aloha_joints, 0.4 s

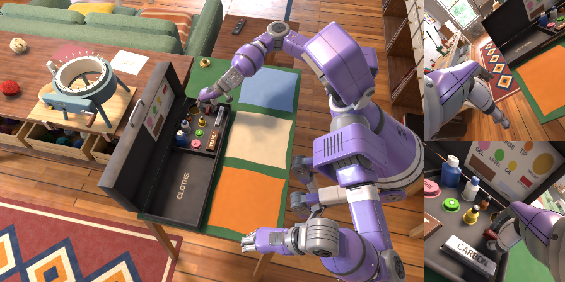R joints 126 39 -94 102 -126 71 -110, 613 -105 41, 0 0 -100, 100 1 0, 26, tips 15 27 124, 24 68 125, 6 67 125, -10 41 62. L joints -15 67 96 118 93 -97 4, 325 482 208, 0 0 -100, -100 0 0, 96, tips 15 12 123, 21 -106 124, 4 -106 125, -13 -107 122. Torso joints 271. Base. Camera 401 717 1096, 13 -53 -84, -98 -18 -4
[-0.268, 1.161, 1.681, 2.055, 1.625, -1.698, 0.077, 1.00, 0.015, 0.012, 0.123, 0.021, -0.106, 0.124, 0.004, -0.106, 0.125, -0.013, -0.107, 0.122, 2.191, 0.679, -1.633, 1.785, -2.193, 1.237, -1.920, 0.27, 0.015, 0.027, 0.124, 0.024, 0.068, 0.125, 0.006, 0.067, 0.125, -0.010, 0.041, 0.062, 0.271, 0.000, 0.000, 0.000]

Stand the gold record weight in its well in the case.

[-0.268, 1.161, 1.681, 2.055, 1.625, -1.698, 0.077, 1.00, 0.015, 0.012, 0.123, 0.021, -0.106, 0.124, 0.004, -0.106, 0.125, -0.013, -0.107, 0.122, 2.198, 0.679, -1.629, 1.786, -2.185, 1.242, -1.924, 0.28, 0.015, 0.024, 0.124, 0.024, 0.069, 0.125, 0.006, 0.069, 0.125, -0.010, 0.040, 0.066, 0.271, 0.000, 0.000, 0.000]
